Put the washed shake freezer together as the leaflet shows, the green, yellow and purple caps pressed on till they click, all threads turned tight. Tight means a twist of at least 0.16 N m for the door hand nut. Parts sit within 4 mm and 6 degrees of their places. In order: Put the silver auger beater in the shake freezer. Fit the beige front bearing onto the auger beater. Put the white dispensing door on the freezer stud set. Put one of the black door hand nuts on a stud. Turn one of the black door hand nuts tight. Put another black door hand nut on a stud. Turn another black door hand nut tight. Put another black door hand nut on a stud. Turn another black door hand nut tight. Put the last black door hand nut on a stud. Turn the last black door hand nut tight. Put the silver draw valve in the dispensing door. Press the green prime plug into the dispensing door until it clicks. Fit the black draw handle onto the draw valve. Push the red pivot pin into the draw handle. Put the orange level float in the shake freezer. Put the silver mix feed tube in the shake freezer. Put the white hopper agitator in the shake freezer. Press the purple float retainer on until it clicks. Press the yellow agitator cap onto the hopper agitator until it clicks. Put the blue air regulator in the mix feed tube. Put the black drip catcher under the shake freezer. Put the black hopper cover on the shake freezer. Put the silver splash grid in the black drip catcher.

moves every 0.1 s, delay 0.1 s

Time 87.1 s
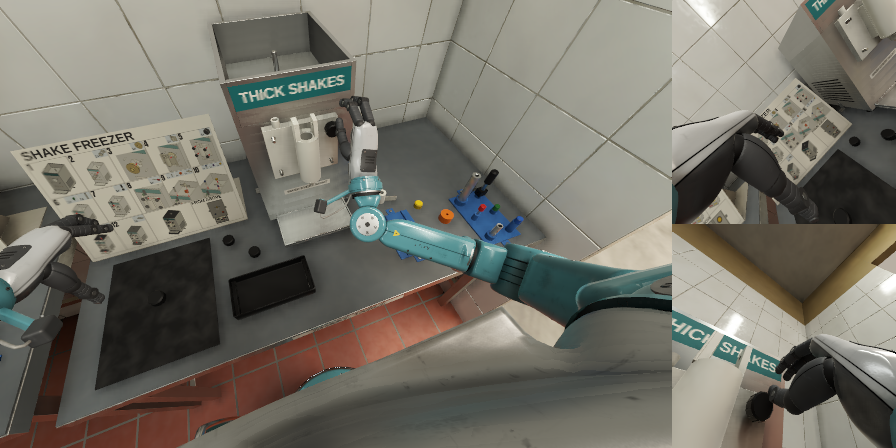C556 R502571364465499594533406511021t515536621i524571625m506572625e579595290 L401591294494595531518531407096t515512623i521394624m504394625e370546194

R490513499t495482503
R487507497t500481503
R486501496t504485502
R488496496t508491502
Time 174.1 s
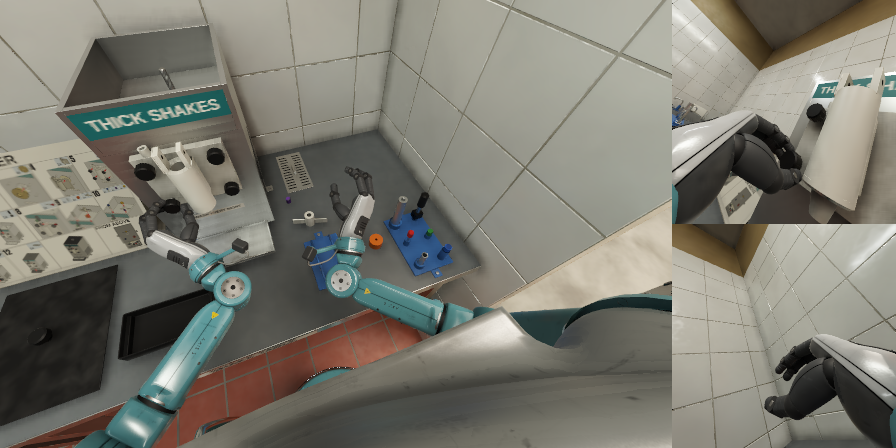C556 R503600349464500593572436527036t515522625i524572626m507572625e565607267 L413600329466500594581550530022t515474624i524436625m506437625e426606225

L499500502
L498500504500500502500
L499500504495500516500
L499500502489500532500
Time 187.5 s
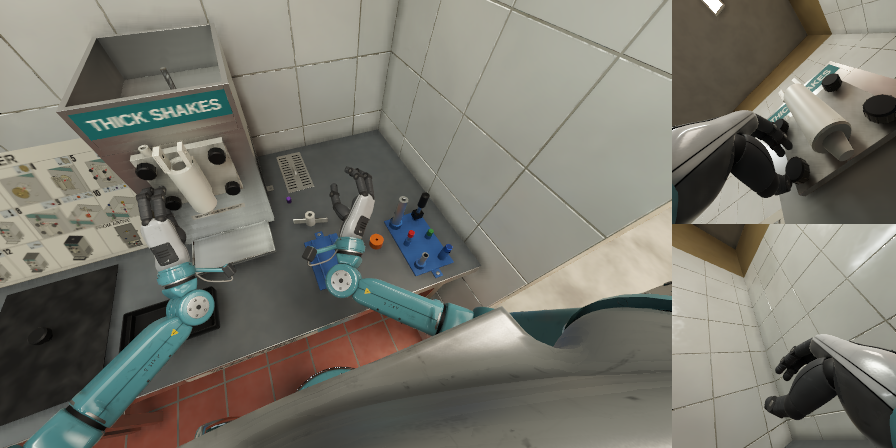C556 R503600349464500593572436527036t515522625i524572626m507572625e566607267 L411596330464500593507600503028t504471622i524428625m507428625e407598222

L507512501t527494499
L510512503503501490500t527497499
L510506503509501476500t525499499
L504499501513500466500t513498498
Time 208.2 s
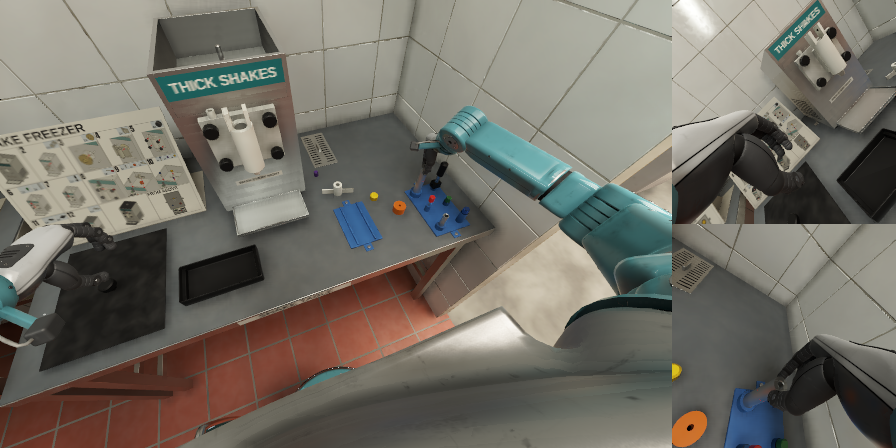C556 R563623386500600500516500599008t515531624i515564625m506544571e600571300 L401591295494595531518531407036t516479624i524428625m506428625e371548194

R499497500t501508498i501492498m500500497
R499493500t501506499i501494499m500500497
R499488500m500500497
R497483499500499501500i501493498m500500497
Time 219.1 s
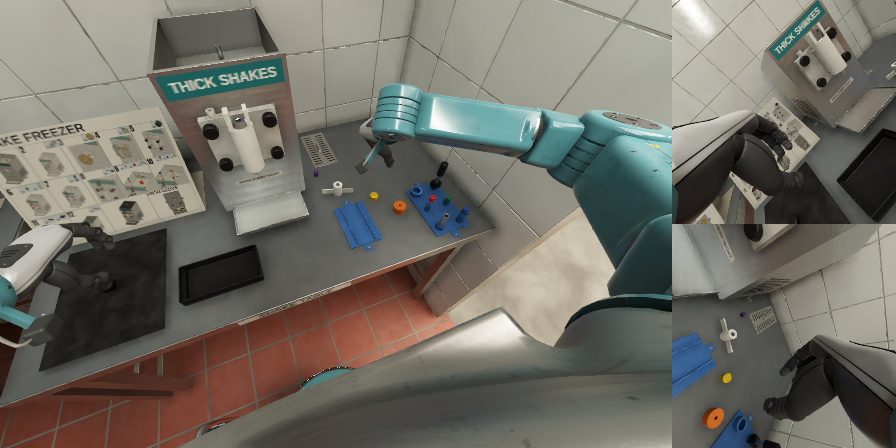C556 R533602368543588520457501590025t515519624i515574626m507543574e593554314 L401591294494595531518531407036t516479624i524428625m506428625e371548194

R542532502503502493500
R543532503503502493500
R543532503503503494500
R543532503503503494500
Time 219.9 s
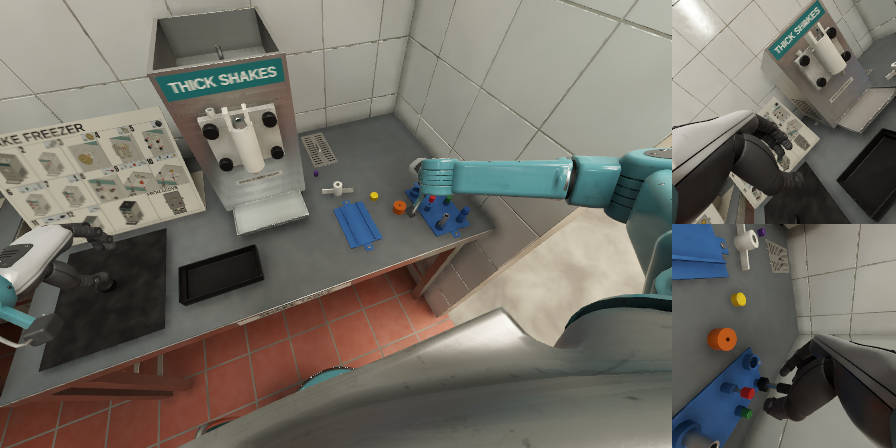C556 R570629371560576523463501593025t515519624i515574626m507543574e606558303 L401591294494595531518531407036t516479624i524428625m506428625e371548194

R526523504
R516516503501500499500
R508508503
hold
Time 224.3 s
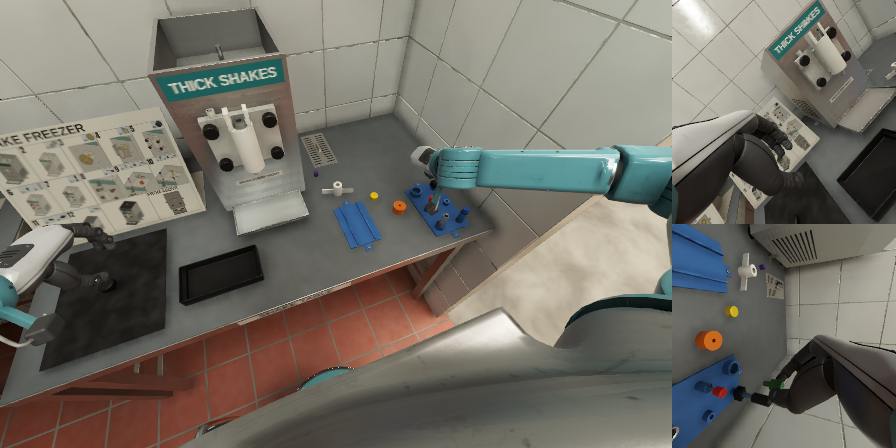C556 R555605369552574543436500577003t515533624i516558625m507544564e611549301 L401591295494595531518531407036t516479624i524428625m506428625e371548194

R462461490500488501500
R462460490500488500500
R462460491500488500500e488490514
R463460491500488500500
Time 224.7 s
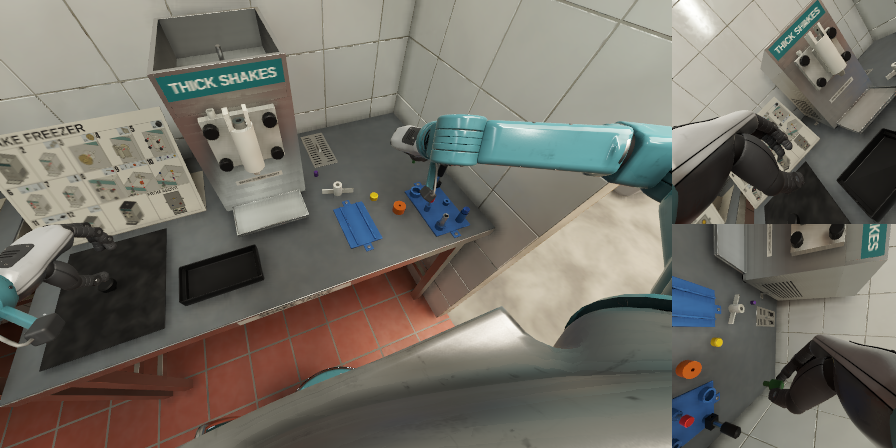C556 R541590365544574551424500565003t515533624i516558625m507545563e607546306 L401591295494595531518531407036t516479624i524428625m506428625e371548194

R463461491500488500500
R463461491500488500500
R463460491500488500500
R462460491500488500500
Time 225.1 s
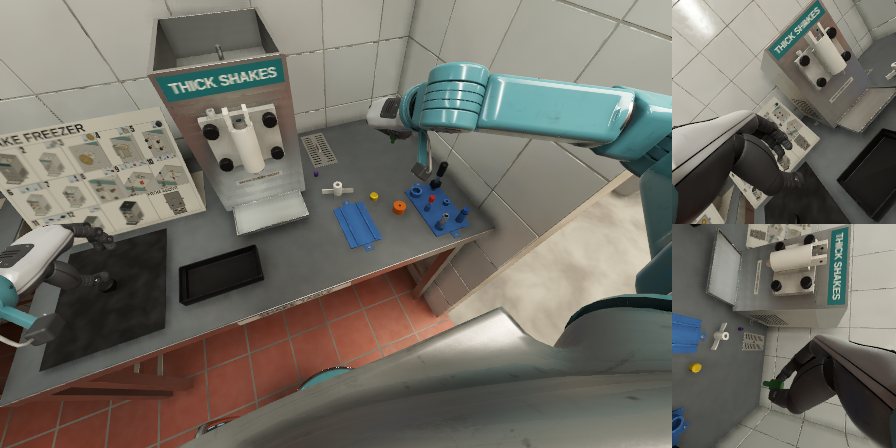C556 R525573361534574558414500551003t515533624i516558625m507545563e599541313 L401592295494595531518531407036t516479624i524428625m506428625e371548194

R462460491500488500500e477483517
R463460491500488500500
R463460491500488500500
R463461491500488500500
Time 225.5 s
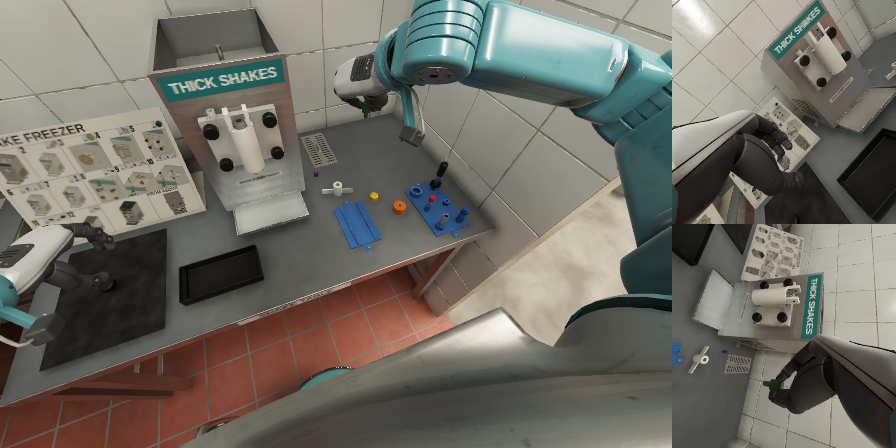C556 R508556357524574563406500535003t515533624i516558625m507545563e588534320 L401592295494595531518531407036t516479624i524428625m506428625e371548194

R463461491500487501500
R462462491500487501500
R459466493500487500500
R454472495500486500500
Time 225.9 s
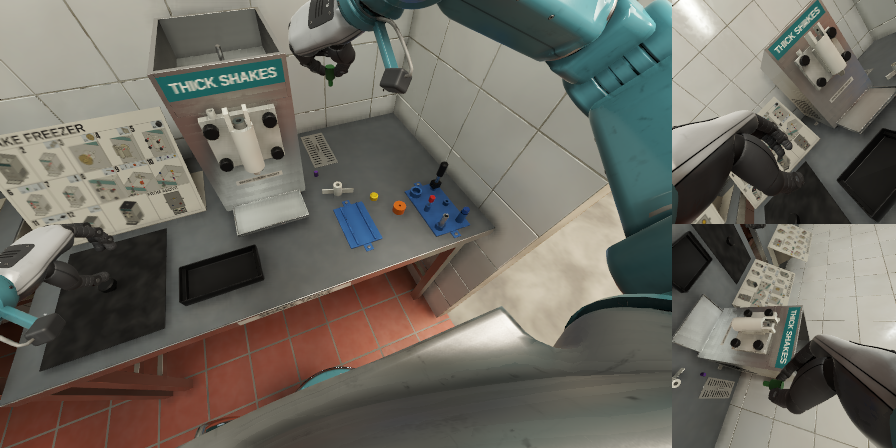C556 R491539353511574566401500516003t515533624i516558625m507545563e575527324 L401592295494595531518531407036t516479624i524428625m506428625e371548194

R450484499500485501500e464490506
R449497502500484501500
R450512506501485500500
R452523510501486500500
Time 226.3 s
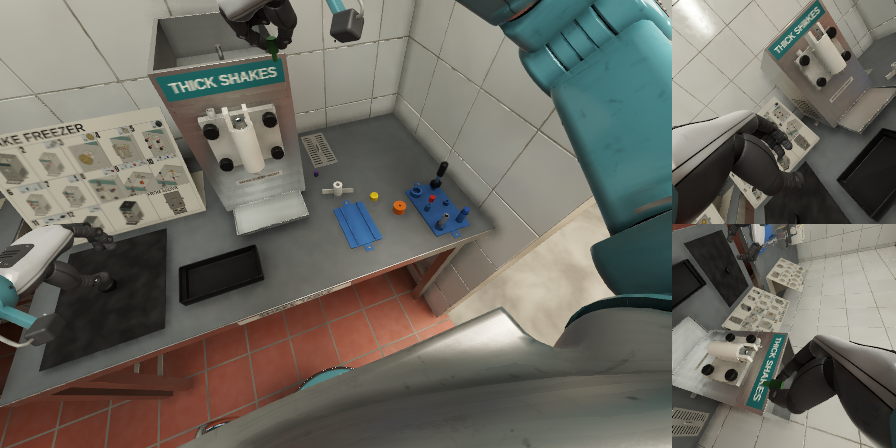C556 R470534353496574567400500494003t515533624i516558625m507545563e559525326 L401591294494595531518531407036t516479624i524428625m506428625e371548194

R454529511500487501500t503514496
R456532512500488501500
R458533513501489500500
R460532514501489500500
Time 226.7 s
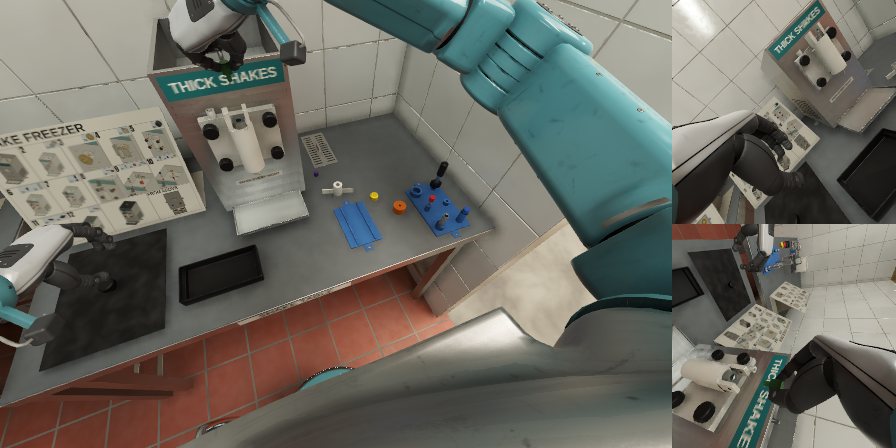C556 R449546357484575565403500476004t516533624i516558625m507545563e545532326 L401591294494595530518531407036t516479624i524428625m506428625e371548194

R466528517501491501500
R474524520500494501500
R484517518
R492510513501499500500
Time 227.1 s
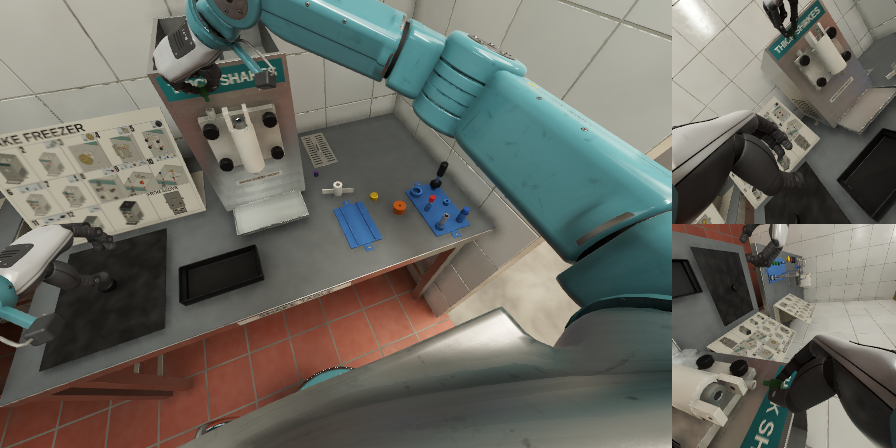C556 R436556364477574563406500465004t516533624i516558625m507545563e533536323 L401591294494595530518531407036t516479624i524428625m506428625e371548194

R498505507
R500502503
hold
hold
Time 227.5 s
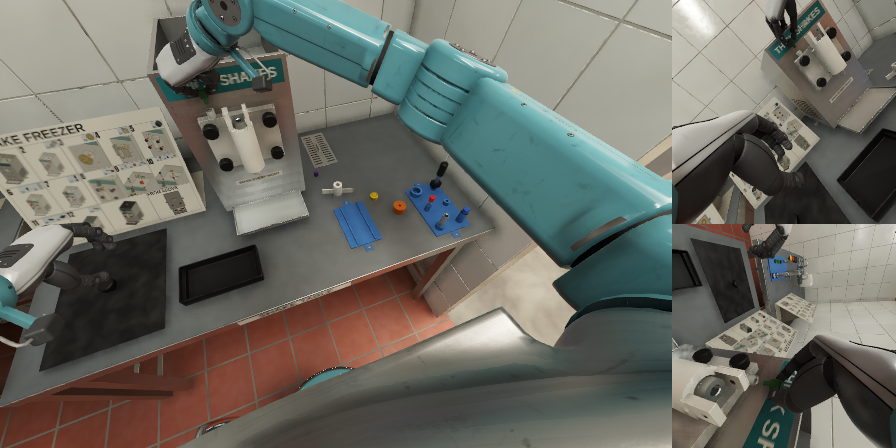C556 R434558367476574563406500465004t516533624i516558625m507545563e532537323 L401591294494595531518531407036t516479624i524428625m506428625e371548194

hold
R500502500500501499500
R499504501501502498500
R498505500501503498500
R498507500501503498500
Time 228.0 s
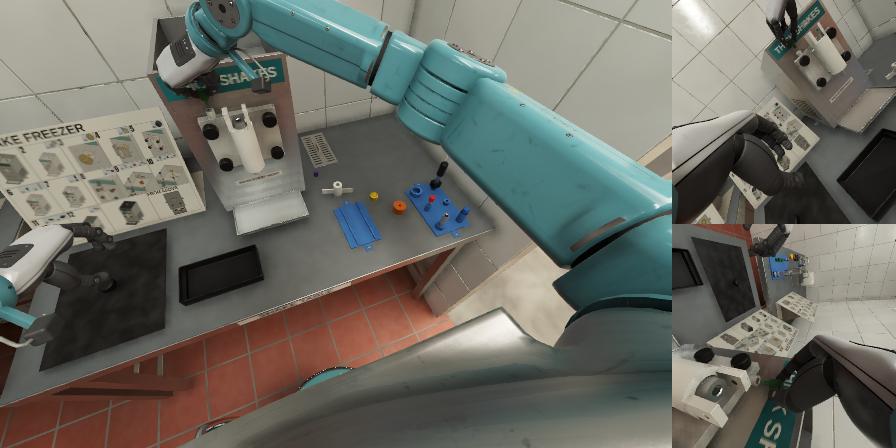C556 R434560367480574564406503467004t516533624i516558625m507545563e531537323 L401591294494595531518531407036t516479624i524428625m506428625e371548194

R499507500501502498500
R499507500
R500507500
R500506500
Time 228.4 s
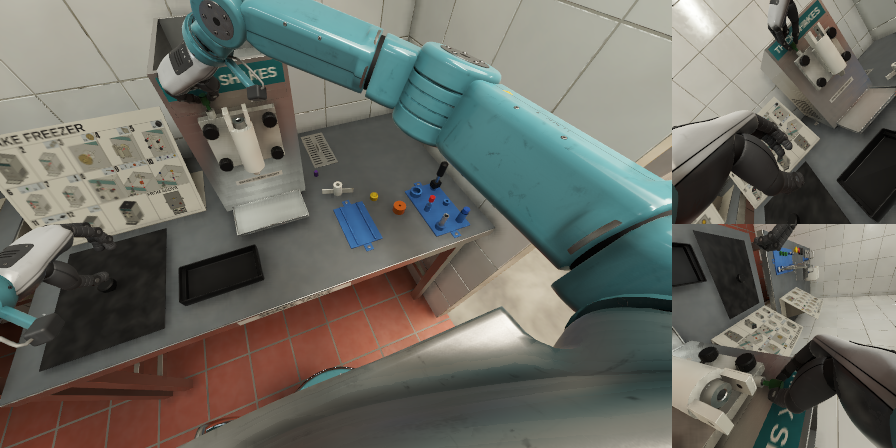C556 R434562367482574565405504469004t516533624i516558625m507545563e530538322 L401591294494595531518531407036t516479624i524428625m506428625e371548194

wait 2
R500500500
hold
Rt502518494i502482493
R500503500t504527488i505473487
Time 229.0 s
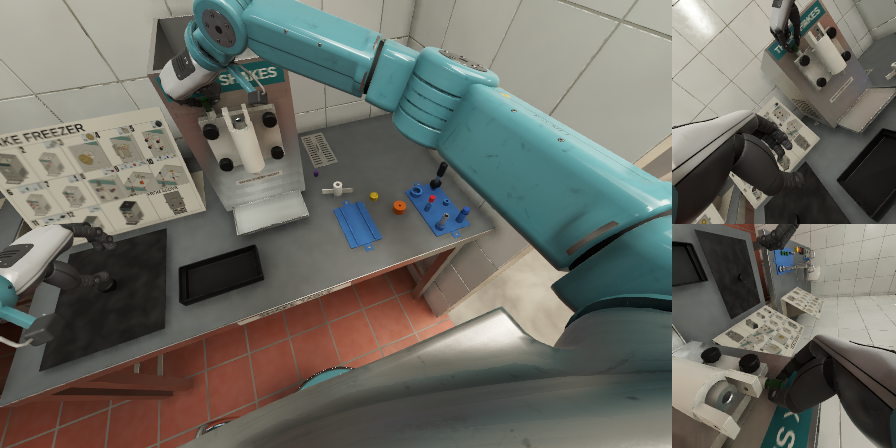C556 R434563367482573565405504469004t516533624i516558625m507545563e530538322 L401591294494595531518531407036t516479624i524428625m506428625e371548194

R500506500t504529487i506471486
R500508500t504530486i506471485e500500501
R500509500t503529487
R500511500
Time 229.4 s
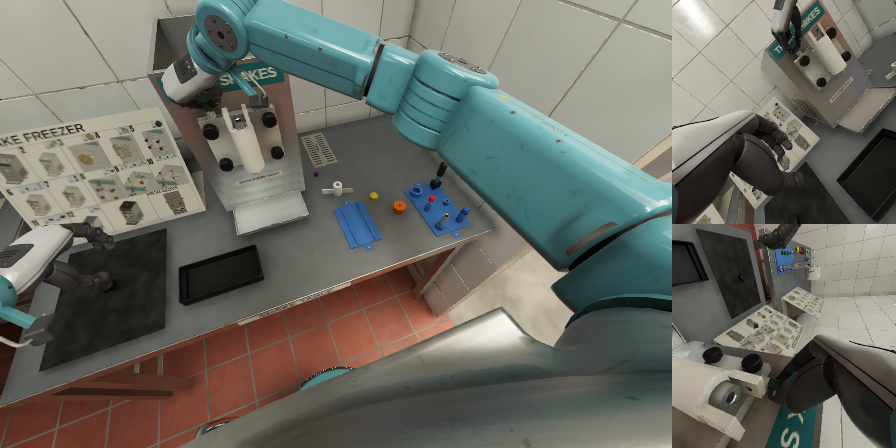C556 R433565368481573566405504469002t516534624i516558625m507545563e531538323 L401591295494595531518531407036t516479624i524428625m506428625e370548194

R500513500
R500513500
R500512501
R500508501
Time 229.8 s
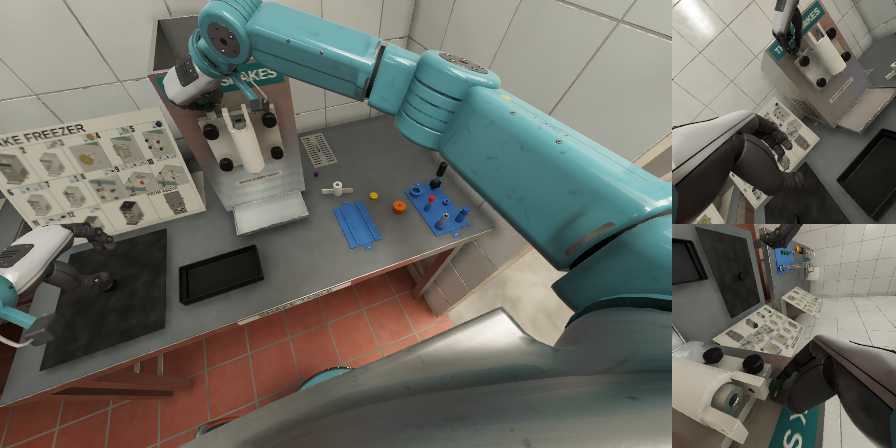C556 R433566368481573566405504469002t513534623i516558625m507545563e531539323 L401591295494595531518531407036t516479624i524428625m506428625e370548194

R500503501
R500500501
R500497500
R500496500t503529487i506470485
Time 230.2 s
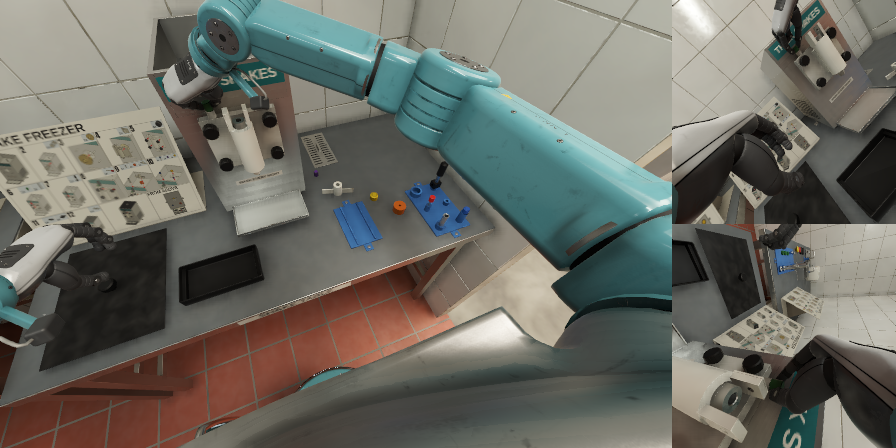C556 R434565367482573565405504469003t515534624i516558625m507545563e531538322 L401591294494595531518531407036t516479624i524428625m506428625e371548194

hold
hold
Rt501516495i503484494
Rt500501500i500500499
Rt500499500i500501500
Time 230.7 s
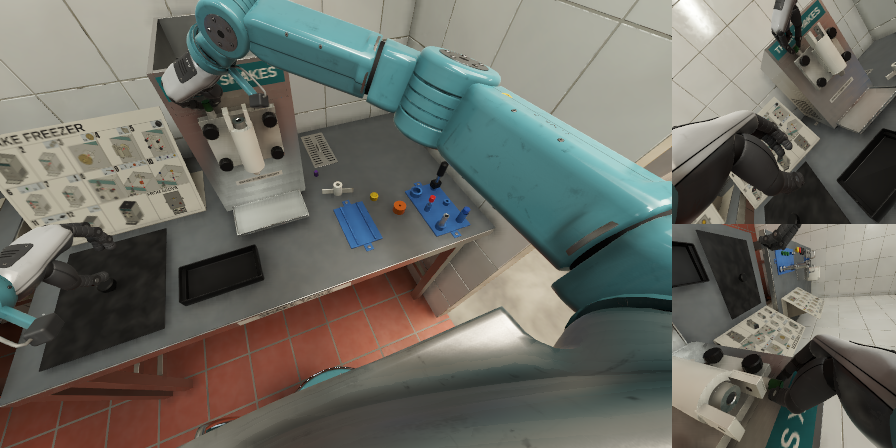C556 R434565367482574565405504469004t516533624i517558625m507545563e531538322 L401591294494595531518531407036t516479624i524428625m506428625e371548194

Rt499499500i499501500
Rt499499500i499501500
Rt499498499i499502499
Rt499492500i499510500m500500502
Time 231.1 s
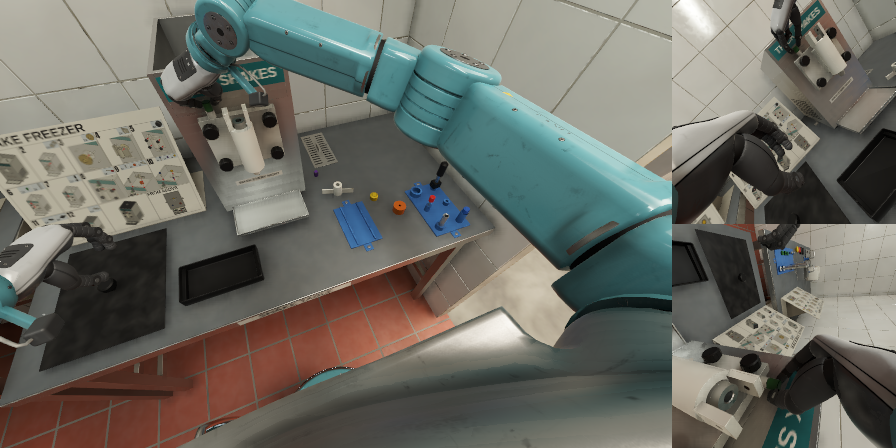C556 R434564367482573565405504469008t516530624i515561625m507545563e531538322 L401591294494595531518531407036t516479624i524428625m506428625e371548194

Rt499490500i499512500m500499507
Rt500492500m499500506
Rt500496500i500505500m500500503
Rm500500502
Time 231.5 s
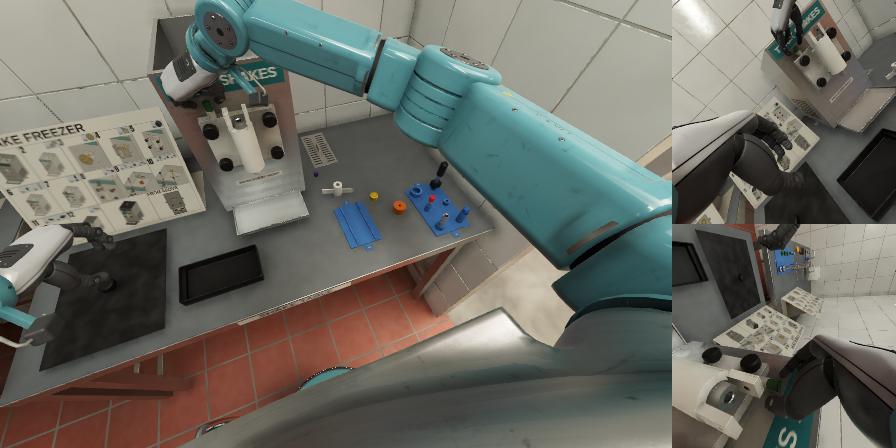C556 R434564367482573565405504469022t515521624i515572625m506544569e531538322 L401591294494595531518531407036t516479624i524428625m506428625e371548194

Ri501502500m500500502
Rm500499505
Ri500500501
R500498498i500499500m500500503
R501494494
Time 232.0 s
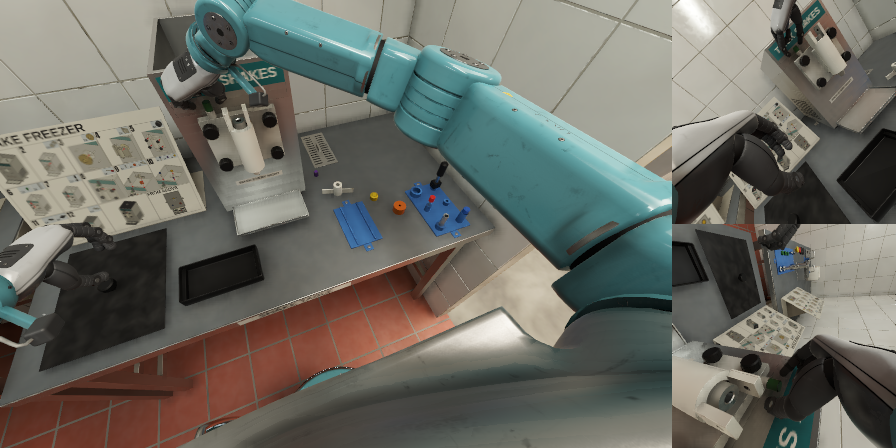C556 R434564367482574565405504469022t515521624i515573626m507543574e531538322 L401591294494595531518531407036t516479624i524428625m506428625e371548194

R504487488
R507479479
R517476478498503500500
R532480486496508502500
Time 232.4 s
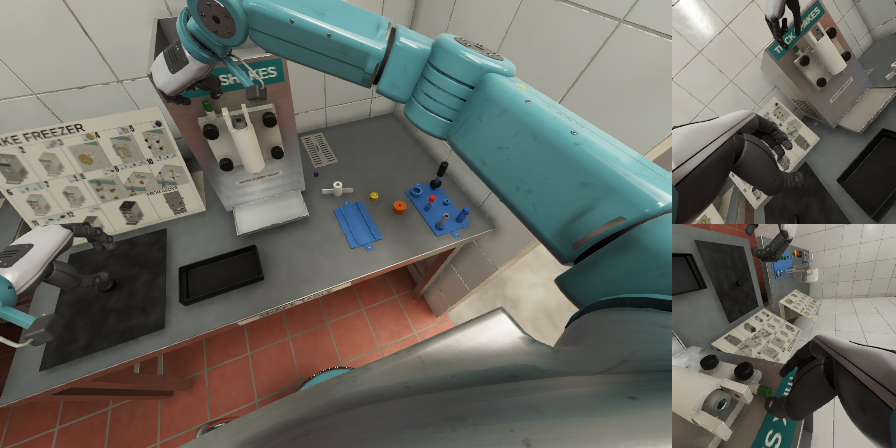C556 R438556360483574565405504470022t515521624i516572625m507544574e536534324 L401591295494595531518531407036t516479624i524428625m506428625e371548194

R545488497494512503500
R552496507492514504500
R553502513491515504500e545503503
R553507515492516504500
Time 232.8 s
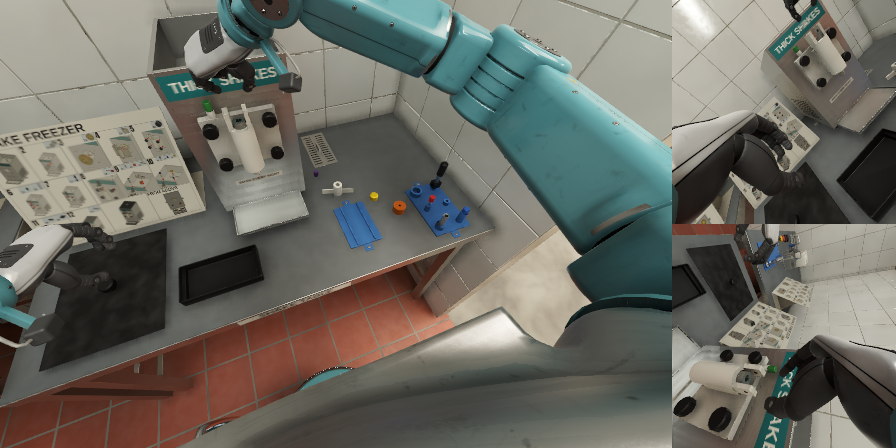C556 R458553361490579560401496489022t515521624i516572625m507544574e554535327 L401591294494595531518531407036t516479624i524428625m506428625e371548194

R553510514492516503500
R552513514492515503500
R550516514492515504500
R550520514492515504500
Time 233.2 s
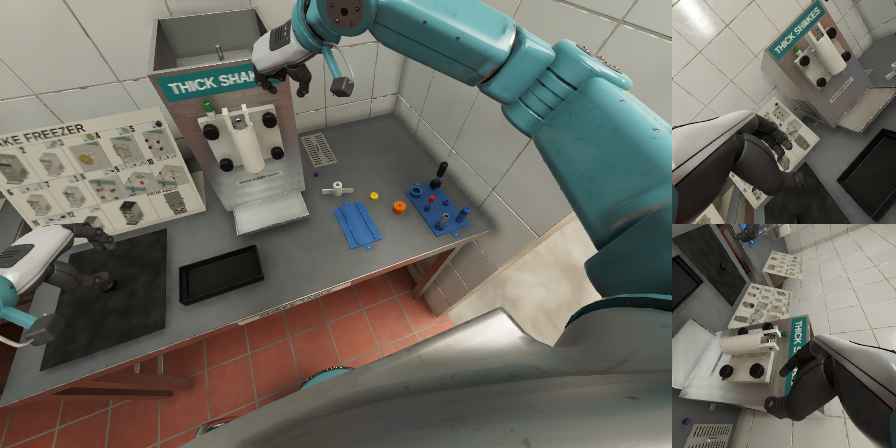C556 R481559367499585552401491513022t515521624i516572625m507544574e572540325 L401592295494595531518531407036t516479624i524428625m506428625e371548194

R549521513492515504500
R549523513493514503500e535507487
R548524513493514503500e535505485
R548524513493514504500
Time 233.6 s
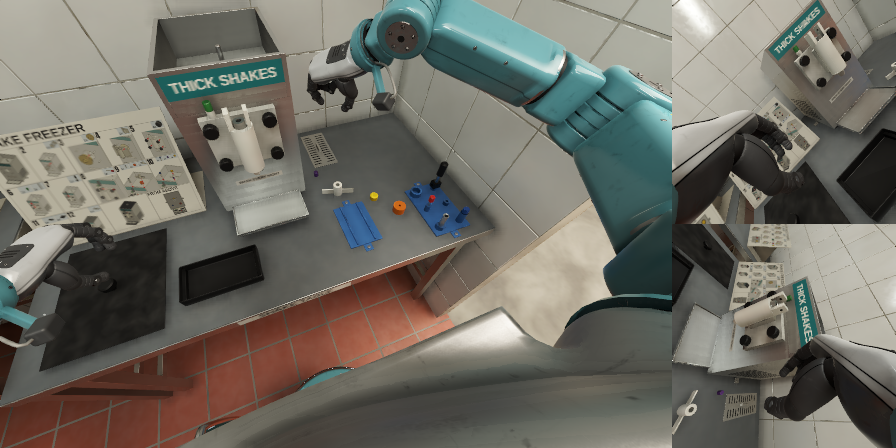C556 R502569372504591542407488535022t515521624i516572625m507544574e588543319 L401591294494595531518531407036t516479624i524428625m506428625e371548194

R548524513493514504500
R548524513493514503500
R548524513493514503500
R548524513493514504500
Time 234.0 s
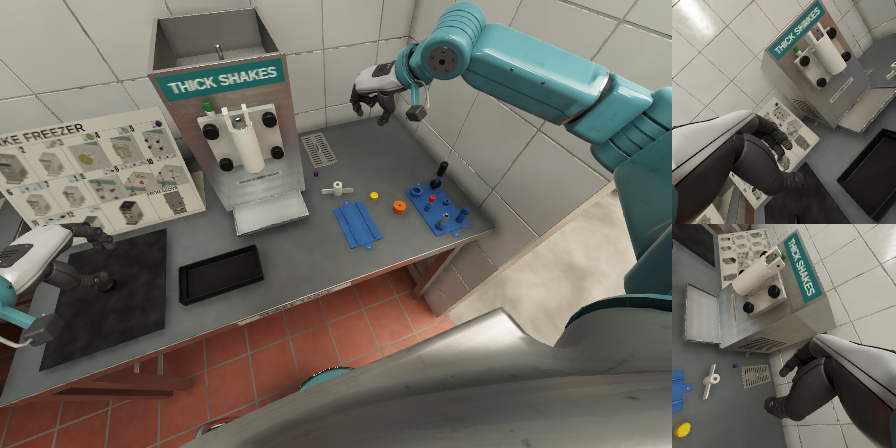C556 R522579377506595531417488554022t515521624i516572625m507544574e600546312 L401591294494595531518531407036t516479624i524428625m506428625e371548194

R549524514493514504500
R548524513493514503500
R548524513493514503500
R548524513493514504500
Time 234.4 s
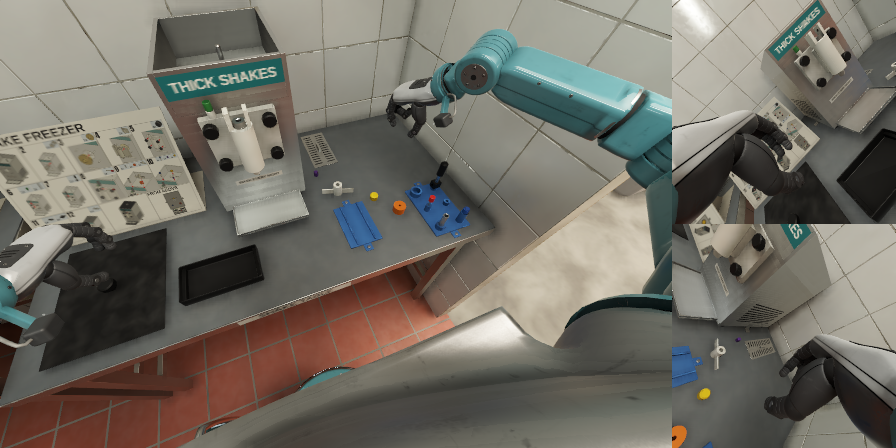C556 R543590383506598520431490571022t515521624i516572625m507544574e608546305 L401591294494595531518531407036t516479624i524428625m506428625e371548194

R549524513493514504500
R549525513493514503500e507498493
R548525513493514503500
R548524513494514503500
